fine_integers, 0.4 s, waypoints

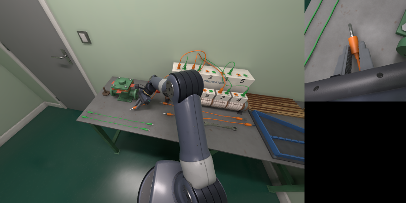R 447 375 886, -40 51 -76, 79 62 0, 16. Base. Head 12 48. Camera 18 171 1453, 65 14 -74, 21 -98 0
44725,37469,88615,-10854,-22310,-4005,1623,0,0,0,2094,8380

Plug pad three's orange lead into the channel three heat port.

45111,32002,97990,-10337,-24258,-2855,0,10,2,4,2099,8381
